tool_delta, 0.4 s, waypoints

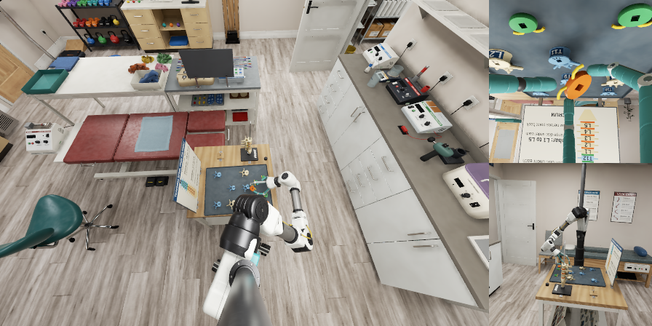R 62 1148 417, -72 69 6, -39 -33 -86, 45, tips 0 -25 168, 29 15 200, -26 12 200. Base. Head -69 61. Camera 2031, 0 88 48, 100 0 0

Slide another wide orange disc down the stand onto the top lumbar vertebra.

R493520506494481422485t500500500i496499499m505500499 B500500500
